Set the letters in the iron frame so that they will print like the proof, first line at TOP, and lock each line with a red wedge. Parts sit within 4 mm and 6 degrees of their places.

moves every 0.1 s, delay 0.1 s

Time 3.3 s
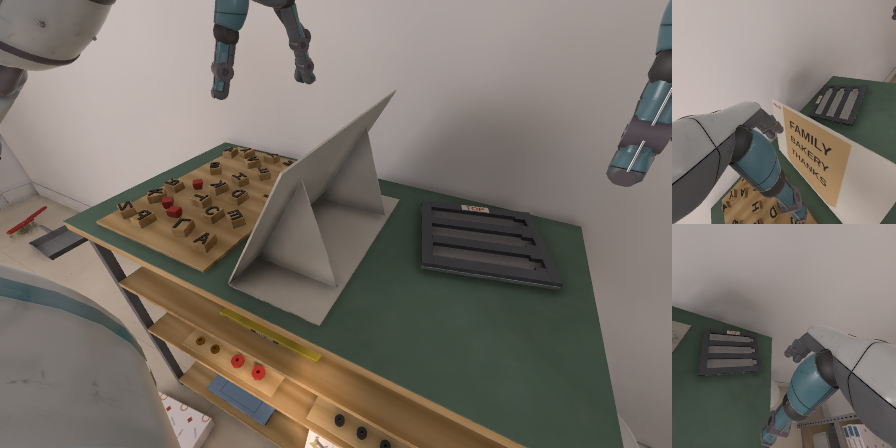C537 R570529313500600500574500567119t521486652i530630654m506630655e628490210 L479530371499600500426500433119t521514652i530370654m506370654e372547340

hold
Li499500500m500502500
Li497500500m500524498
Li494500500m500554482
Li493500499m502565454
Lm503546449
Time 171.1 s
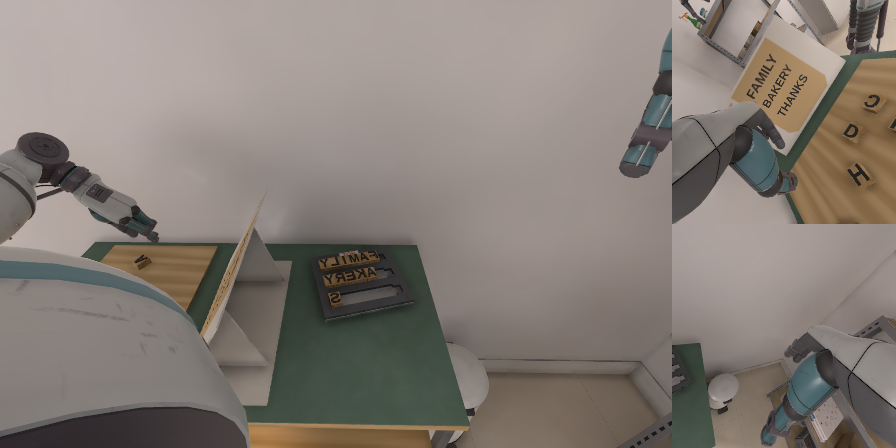C537 R585534326500600500574500568119t521486652i530630654m506630655e638525231 L377630401512595528406501535029t522476653i522408654m509446592e350583289

L441537495494522504500e507478537
L441537495495521503500e510480541
L443536495496521503500
L449534495497518503500
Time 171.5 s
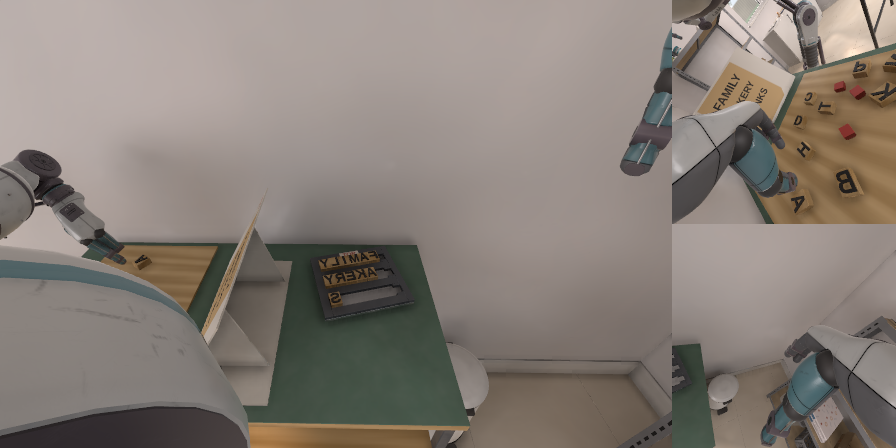C537 R585534326500600500574500568119t521486652i530630654m506630655e638525231 L353644398517597518421503561029t522476653i522408654m509446592e352575302

L460527497499515502500
L473522498499510503500
L486516498499505503500
L495509500499502503500
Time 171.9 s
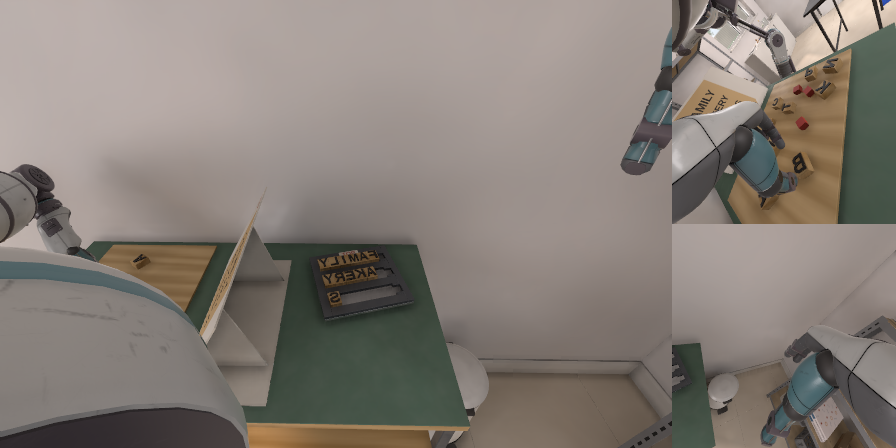C537 R584533326500600500574500568119t521486652i530630654m506630655e638525231 L338654396520597514434503575029t522476653i522408654m509446592e358574316

hold
hold
hold
L500510499
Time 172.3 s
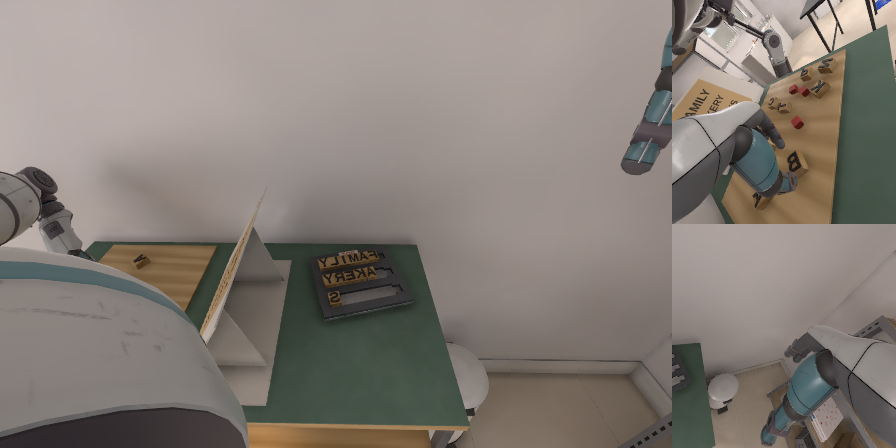C537 R584533326500600500574500568119t521486652i530630654m506630655e637525231 L337656396518598513434502575029t522476653i522408654m509446592e360575318

L501518499t500498500
L501520499t500495500i500504500
L500514501i501507500e505502507
L500507500t500496500i500504500e502499504
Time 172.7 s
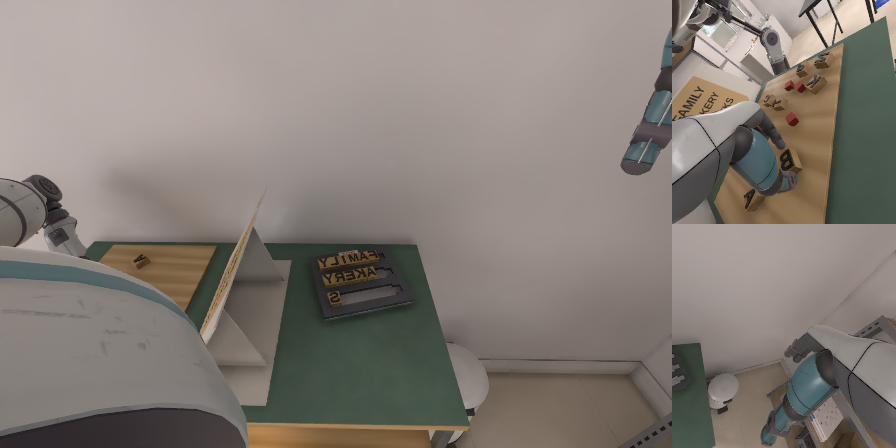C537 R584533326500600500574500568119t521486652i530630654m506630655e638525231 L338662396518598513434502575025t522473653i522410654m509446592e361577319

Lt500496500i500503500e500498502
Lt499500500i500499500
Lt501489498i502511498m500500498
Lt502478494i504523494m500501496
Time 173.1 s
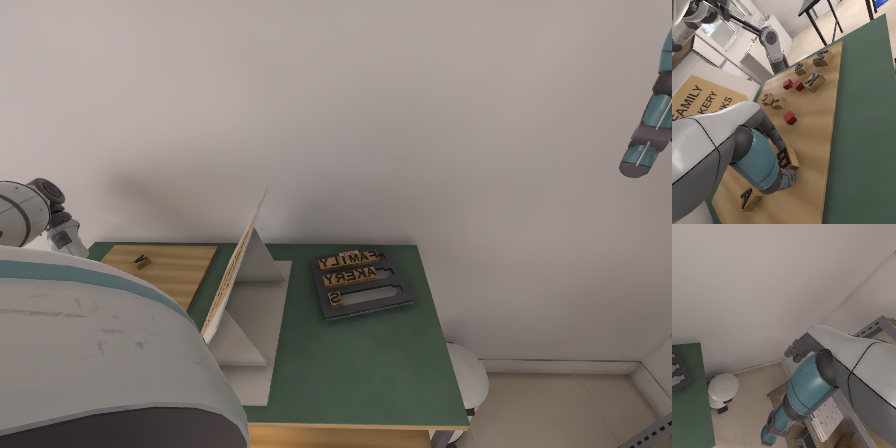C537 R585534326500600500574500568119t521486652i530630654m506630655e638526231 L338663396518598513434502575021t521471653i522412654m509446592e362578320

L500496500t503471491i504528491
L500487500500499500500t502474492i503526492m500500496
L507475500500496500500m500500496
L519463501500491499500t502476493i504525493m500500496
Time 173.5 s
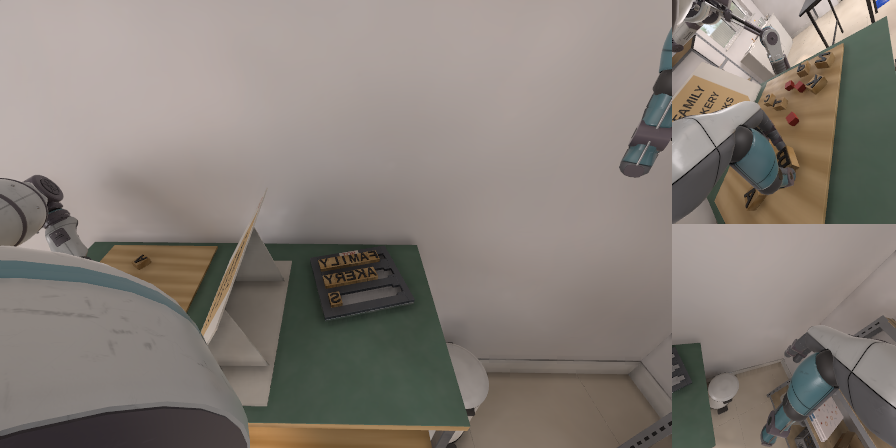C537 R585534326500600500574500568119t521486652i530630654m506630655e638525231 L338660396517598513433502575018t521469653i523415654m509446587e361577319

L535457502501486499500t503477494i504523494m500500496
L550456503502481498500t502478494i503522494m500500496
L559459503503478497500t502479495i503521495m500500496e481506454
L562461504504478495500t502481495i503520495m500499497
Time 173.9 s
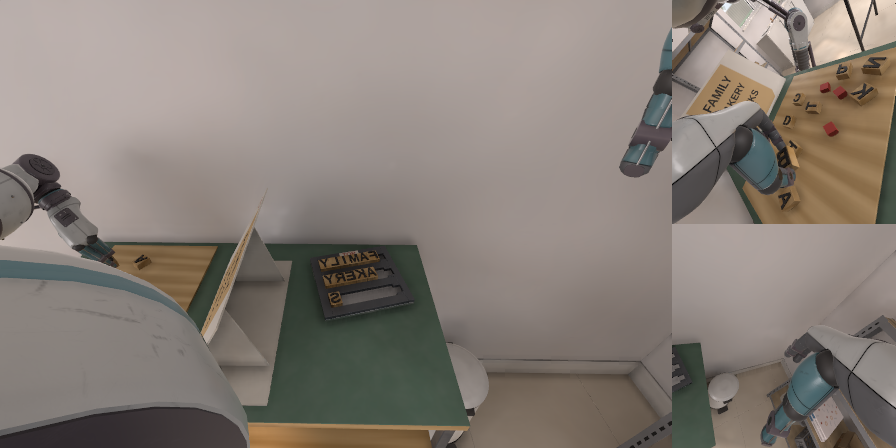C537 R585534326500600500574500568119t521486652i530630654m506630655e638525232 L354644398514597518419501559018t521469653i523415654m509446582e353575305

L563462504504478494500i503519495m500499498
L563462504505478493500t502482496i503518496m500498498
L563463504505478493500t502483496i502517496e495513468
L563463504505478492500t502484496e497513472
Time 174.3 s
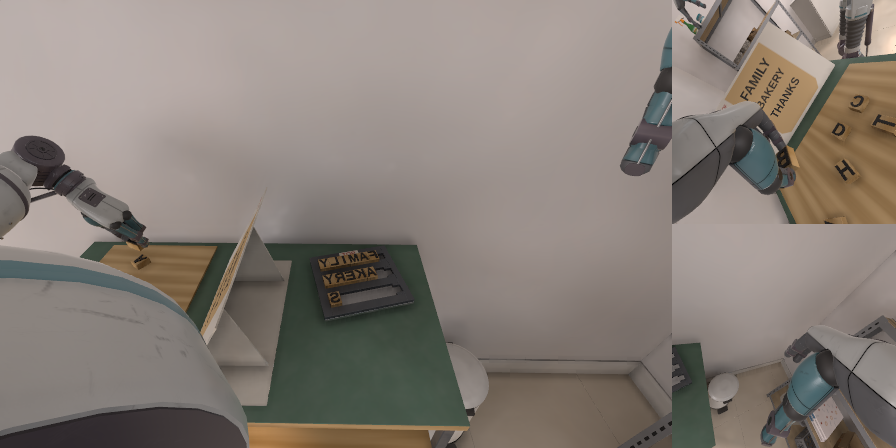C537 R585534326500600500574500567119t521486652i530630654m506630655e638525231 L378629400512595528405502532019t521469653i523415655m509444579e349579289

L564463504505478491500i502516496e498511477
L564463504505478491500t502485497e499510481
L563463504505478491500e499507484
L564462505505478490500e499503490
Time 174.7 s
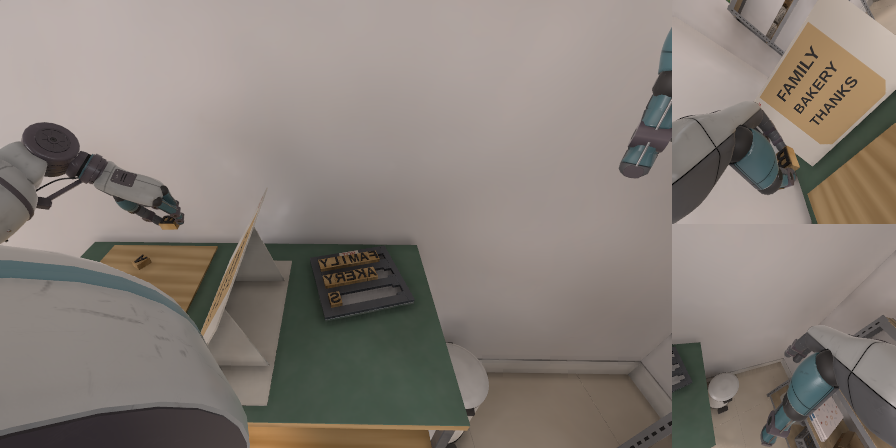C537 R585534326500600500574500567119t521486652i530630654m506630655e638526232 L403614402510592537401510502020t522469653i523415654m509444578e348582280

L563463504504478490500
L563464504503479491500
L565462505503479491500e505505516
L565464505502479491500e507504525
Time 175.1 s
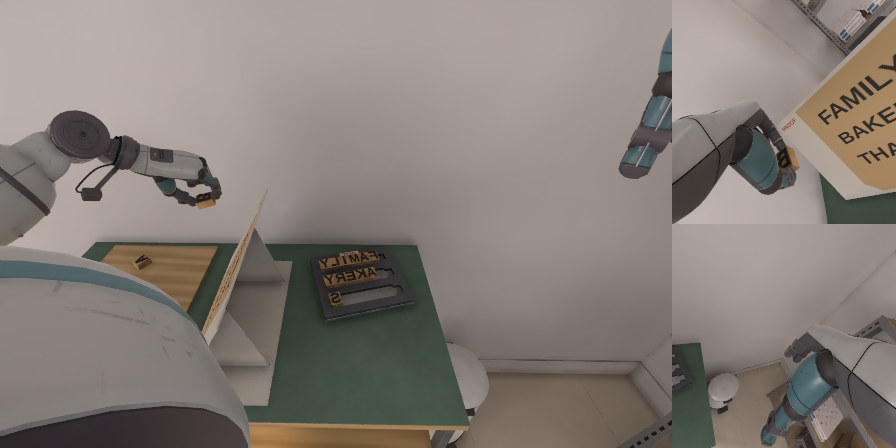C537 R585534326500600500574500568119t521486652i530630654m506630655e638526232 L428599404507590544406521473020t522470653i523415654m509444578e347580280

L565465506501479491500e508499534
L565467506500480492500
L567479505498480493500
L569495504498479493500
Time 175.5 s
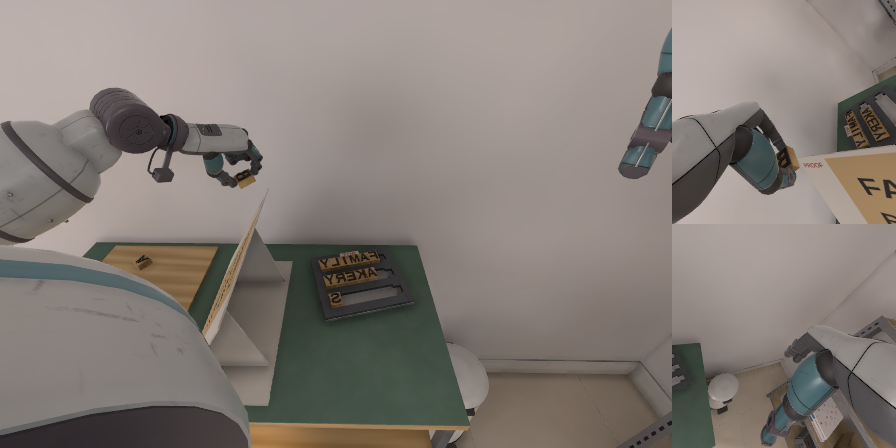C537 R585535326500600500574500568119t521486652i530630654m506630655e638526232 L454587407504589545420530448020t522470653i523415654m509444578e350579293

L568513504497479494500
L564531502496479495500
L558542501495479496500
L552547501494479497500e538465565
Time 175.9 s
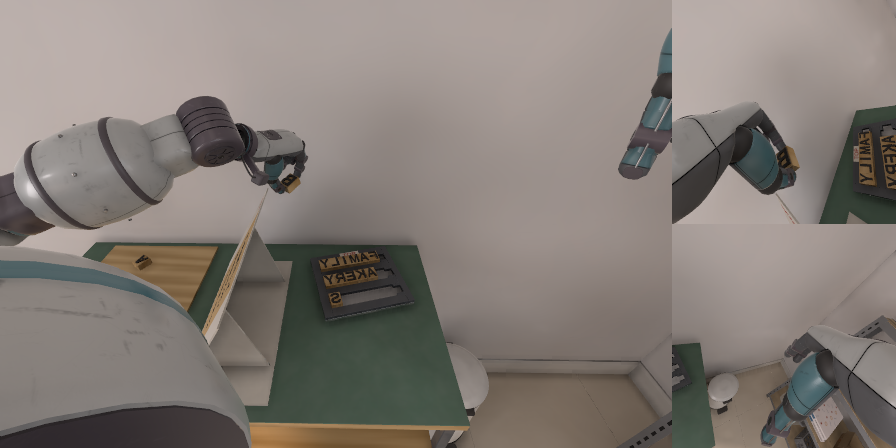C537 R585535326500600500574500567119t521486652i530630654m506630655e638526231 L479594407498592540441531426020t522470653i523415654m509444578e359574317

L548546501493481499500e543462565
L543542500492483500500e549464561
L537536501493485501500e551461554
L534533501493486501500
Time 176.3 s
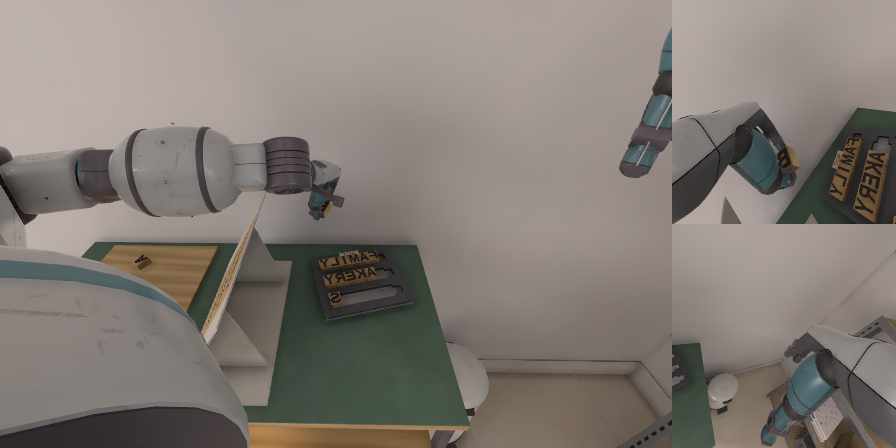C537 R585534326501600500574500567119t521486652i530630654m506630655e638525231 L497611407491595529463524410020t522470653i523415654m509444578e375560342

L533532501493486501500
L533531500494486502500
L533533500494486502500
L535535501493485502500
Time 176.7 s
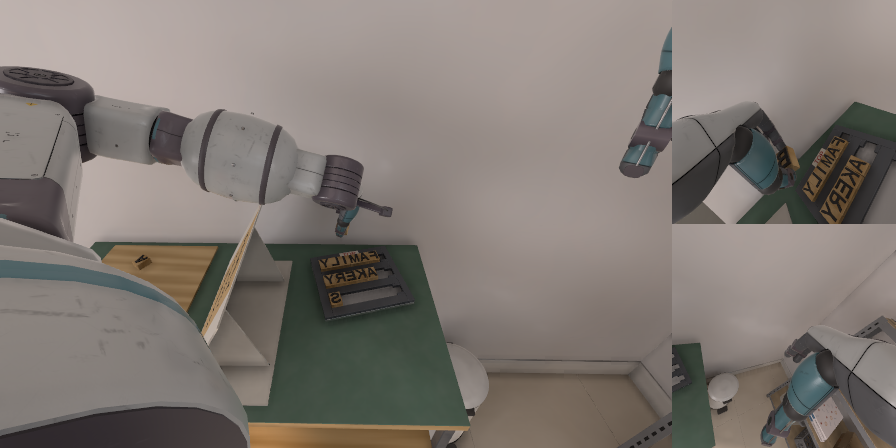C537 R585534326501600500574500567119t521486652i530630654m506630655e638525231 L509624407484597518481515403020t522470653i523415654m509444578e399540361

L539539501493484502500
L543542501494482502500e591491526
L545546500495481503500e593503520
L542547499495482502500e587509513
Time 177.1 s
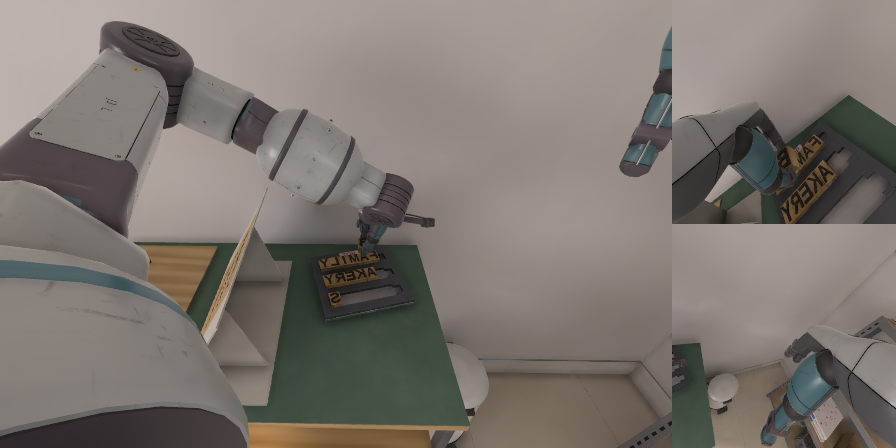C537 R585534326500600500574500567119t521486652i530630654m506630655e638525231 L524641407479598505504506400020t522470653i523415654m509444578e432529374

L536541499497485501500e574505506
L521537499499490501500e555508502
L509524501501494500500
L502512502
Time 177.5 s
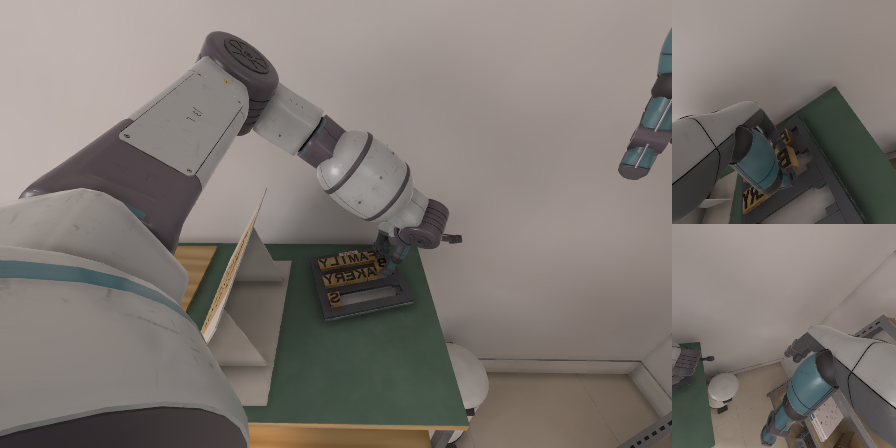C537 R585535326500600500574500567119t521486652i530630654m506630655e637526231 L536658406476597497523503403020t522470653i523415654m509444578e462534378

L497509499
hold
hold
hold
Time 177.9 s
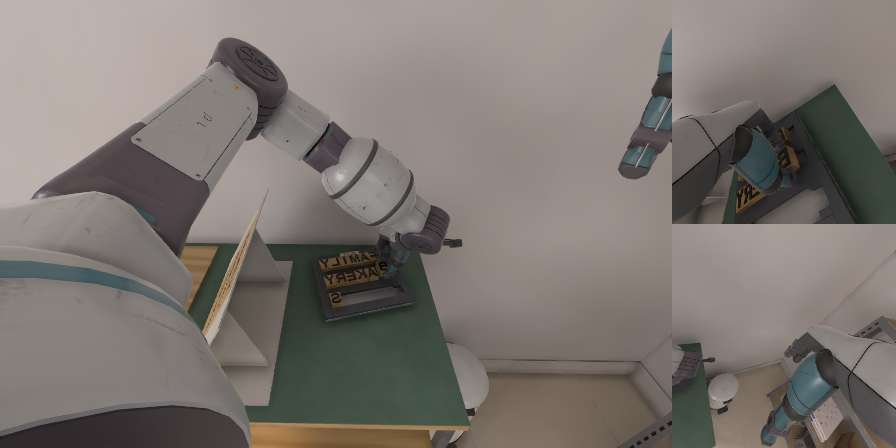C537 R585535326500600500574500568119t521486652i530630654m506630655e638526231 L537660407477597497524503403020t522470653i523415654m509444578e466536378

L498502499
L496504499t501486497i502513497
L496505499t501490498i501510498
L498504500t501493499i501507499
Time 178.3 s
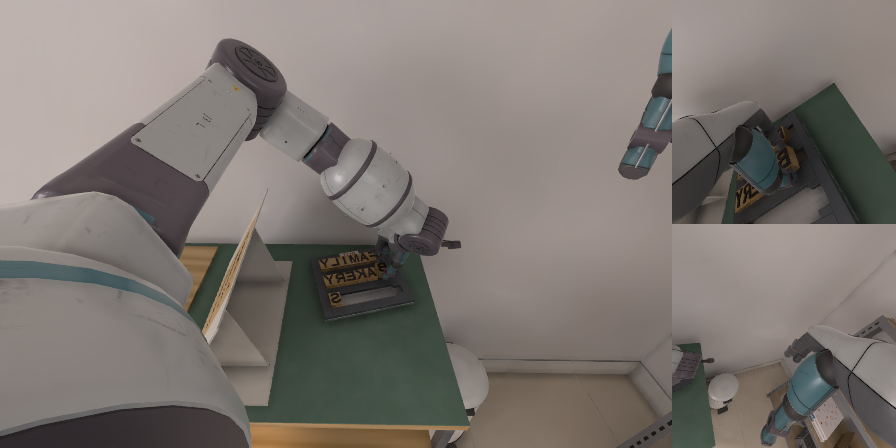C537 R585535326500600500574500568119t521486652i530630654m506630655e638526231 L536662406477597497524503403020t522470653i523415654m509444578e466536378

L499502500t500498500i500502500
L499502499t500500499i500500499
L499501499t500500499i500500499
Lt500501500i500499500
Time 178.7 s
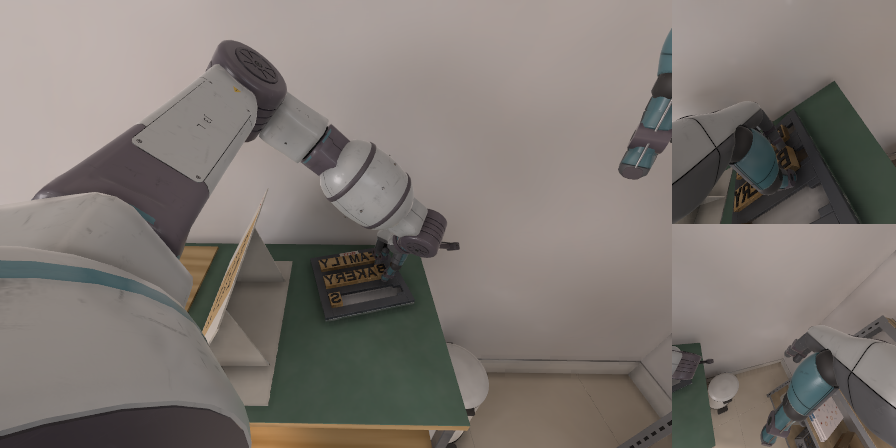C537 R585535326500600500574500568119t521486652i530630654m506630655e638526231 L536663406477597497524503403022t522471653i522413654m509444578e465536378

hold
Lt500503500i499498500
Lt500503500i499497500
Lt500503500i500497500m500501506
